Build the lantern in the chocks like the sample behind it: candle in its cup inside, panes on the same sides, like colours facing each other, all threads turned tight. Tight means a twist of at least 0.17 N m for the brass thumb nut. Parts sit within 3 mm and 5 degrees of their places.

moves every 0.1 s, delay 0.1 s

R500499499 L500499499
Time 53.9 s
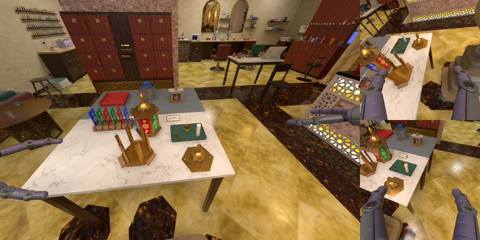C539 R603563332464560571590502544126t500426646i500574647e622497229 L413575293573556540536519409126t500575646i500426647e358552211

R500497499 L500497499
R500491499e504499497 L500491499e500496502
R501484499e508495495 L500484499e500491503
R501478498e507489496 L501478498e500485503
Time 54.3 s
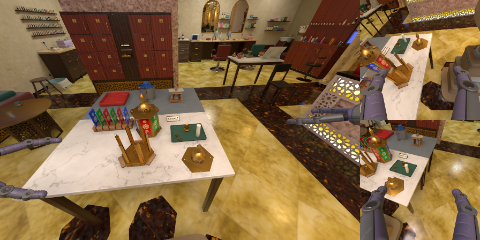C539 R602563332463560571590502544126t500426646i500574647e622499229 L413574293573556540536519409126t500575646i500426647e358553212

R501474498e504485496 L501474498e500482503
R500475499e503484497 L500474499e500481503
R500478499e503485499 L500479499e500482502
R500480499e503485499 L501480499e500483502
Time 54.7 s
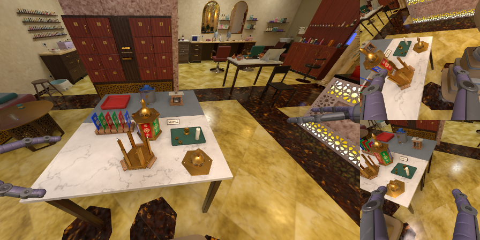C539 R602562332464560571590502544126t500426646i500574647e624502227 L413573294573556540536519409126t500575646i500426647e357555214

R500480499e503484499 L500479499e500483502
R500480499e503485499 L500480498e500484502
R500480498e503485499 L500480498e500484502
R501479498e503484499 L501479499e500483502
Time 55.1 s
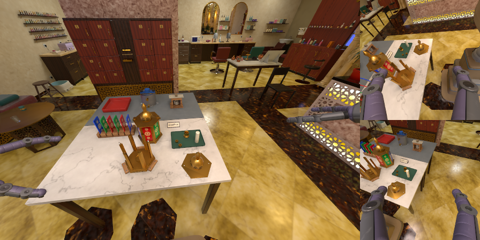C539 R602562332464560571590502544126t500426646i500574647e625504227 L413573294573556540536519409126t500575646i500426647e358556215

R501479499e503484500 L501480499e500483502
R500480499e503485500 L500480499e500484502
R500482499e504486500 L500481499e501486503
R500487499e505489501 L500487499e502490503
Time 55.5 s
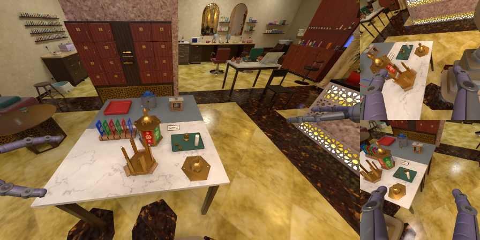C539 R602562332464560571590502544126t500426646i500574647e627505226 L413573294573556540536519409126t500575646i500426647e358557216

Re504495500 L500493499e501496502
hold
hold
L500498498
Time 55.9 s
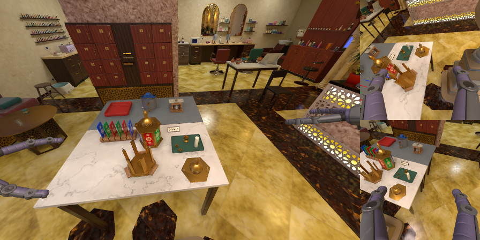C539 R602563332463560571590502544126t500426646i500574647e628507226 L413575294573556540536519409126t500575646i500426647e358559217

hold
hold
B503501506
B509502518
B515503532
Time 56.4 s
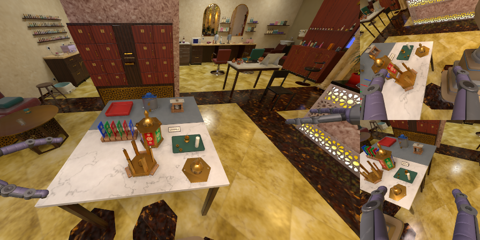C539 R602563333464560571590502544126t500426646i500574647e628507226 L413575294573556540536519409126t500575646i500426647e358559218

B521505544
B526506554
B530507562
B533508569
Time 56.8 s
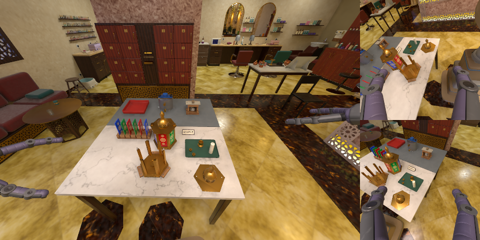C539 R602563332463560571590502544126t500426646i500574647e628507222 L413575294573556540536519409126t500575646i500426647e358559219

R499498499 B534509571
B534509572
B534509571
B532509567
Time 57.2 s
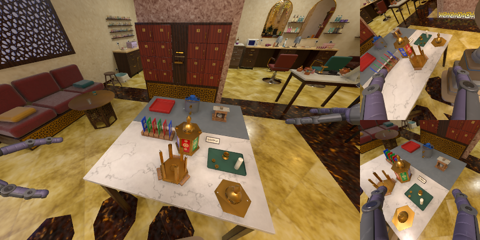C539 R602563332463560571590503544126t500426646i500574647e628506221 L413575294573556540536519409126t500575646i500426647e358559219

B528507558
B523505548
B517504537
B511503523
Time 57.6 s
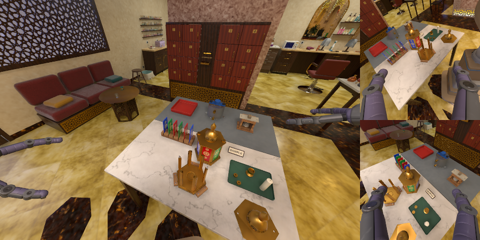C539 R603563332464560571590502544126t500426646i500574647e629506222 L413575293573556540536519409126t500575646i500426647e359559217

B505501511
hold
hold
hold
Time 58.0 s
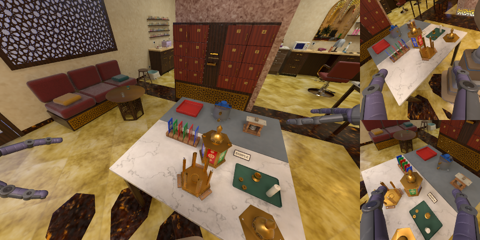C539 R603563332464560571590502544126t500426646i500574647e628506226 L413575294573556540536519409126t500575646i500426647e358560217

hold
hold
hold
hold
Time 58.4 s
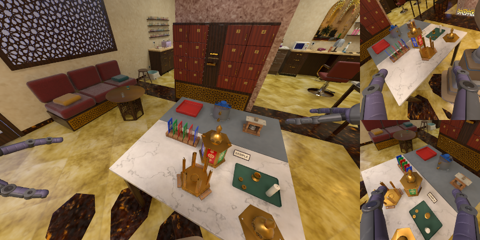C539 R602563332464560571590502544126t500426646i500574647e628506226 L413575294573556540536519409126t500575646i500426647e358559217

hold
hold
R501507500499502499500t500504500i500496500
R502518501497505499500t500512500i500488500
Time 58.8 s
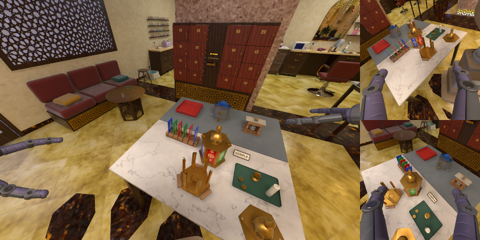C539 R603564332464560571590502543126t500426646i500574647e628506226 L413575294573556540536519409126t500575646i500426647e358559217

R504530501494508498500t500512500
R505541502492510497500t500510499i500490499
R506551503490512496500t500507500i500489500
R507558503489514496500t500505500i500489500
